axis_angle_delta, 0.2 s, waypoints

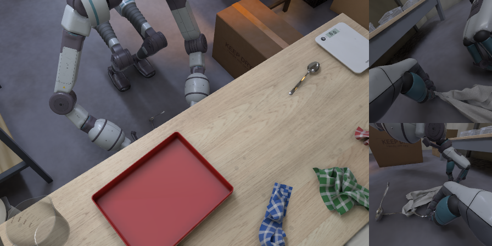R 582 -153 31, -45 30 -84, 54 84 1, 0, tips 15 53 152, 29 61 152, 5 65 153. L 752 -29 32, 0 0 -100, -74 67 0, 0, tips 20 -47 154, 31 -64 156, 6 -54 151. Base. Camera 1401 -523 1790, -41 29 -87, 58 82 0

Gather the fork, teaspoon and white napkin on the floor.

right position: 0.0 0.1 0.0; rotation: -0.89 -0.43 -0.14 0.7; thumb: 1.5 2.8 -1.2; index: 0.0 -1.7 -0.9; middle: 0.1 -0.8 -0.4
left position: 0.1 -0.5 0.0; rotation: 0.27 -0.29 0.92 1.2; thumb: 0.5 -3.5 -1.6; index: -0.3 2.6 -1.2; middle: 0.1 0.4 -0.3
base: 0.0 0.0 -0.1
